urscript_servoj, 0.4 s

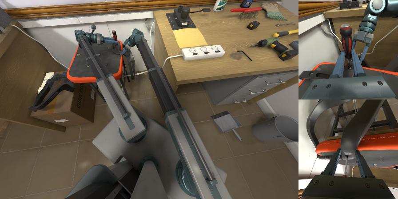R joints -55 233 238 36 -66 -65, 507 692 592, -21 64 -74, -94 -35 -4, 47. L joints 69 164 164 69 -103 85, 492 728 686, 78 -53 -35, -56 -83 0, 20. Torso joints 281. Camera 11 40 1211, 36 27 -89, 59 -81 0
servoj([-0.9514, 0.233, 0.238, 0.6274, -1.1592, -1.1263]) # right
rq_move(106) # right
servoj([1.2110, 0.164, 0.164, 1.2075, -1.7904, 1.4840]) # left
rq_move(191) # left
set_torso([0.281])

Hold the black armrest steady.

servoj([-0.9515, 0.232, 0.237, 0.6232, -1.1490, -1.1090]) # right
rq_move(134) # right
servoj([1.1905, 0.188, 0.188, 1.1854, -1.9790, 1.4043]) # left
rq_move(255) # left
